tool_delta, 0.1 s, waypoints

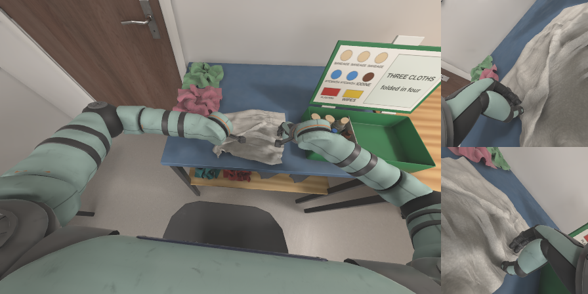R 235 508 305, 0 100 0, 6 0 100, 28, tips 13 20 104, 18 59 105, 3 60 105. L 1 509 324, 0 100 -2, -5 -2 -100, 0, tips 13 -35 103, 18 -46 104, 4 -42 103. Base. Head 6 54. Camera 1341, -1 88 47, 100 1 0

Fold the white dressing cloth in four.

R500500502500500501474t502520494i499488497m500494498 L500500501499500500500t504472484i498520490m500505497 B500500500
